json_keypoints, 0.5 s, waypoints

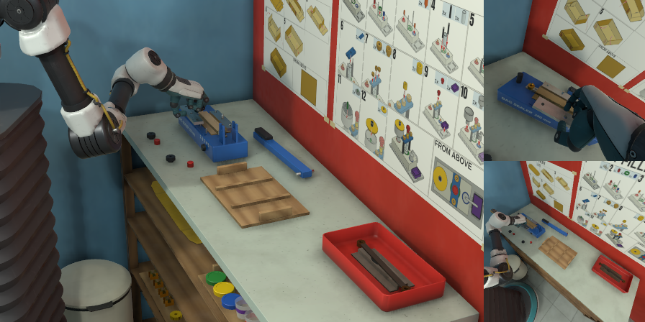R 474 -424 90, 21 -7 -98, 45 -88 16, 12, tips 18 27 107, 18 64 109, 6 45 63, -10 42 56, -22 41 51. Base. Camera -1464 -777 859, 90 10 -42, 11 -99 0
{"arm": {"points": [449.2, -415.5, 207.2, 466.7, -410.2, 87.5, 481.1, -438.2, 92.6], "thumb": [17.9, 27.3, 107.5], "index": [17.7, 63.8, 108.9], "middle": [6.4, 44.6, 62.9], "ring": [-10.2, 41.8, 55.9], "little": [-21.7, 41.5, 50.9]}, "base": [0.0, 0.0, 0.000]}

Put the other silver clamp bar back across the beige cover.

{"arm": {"points": [476.6, -432.8, 199.3, 496.9, -432.8, 80.6, 506.0, -450.3, 83.9], "thumb": [18.3, 37.3, 102.8], "index": [19.7, 52.2, 103.4], "middle": [6.4, 44.6, 62.8], "ring": [-10.5, 42.1, 55.7], "little": [-21.2, 41.0, 51.6]}, "base": [0.1, 0.1, 0.000]}
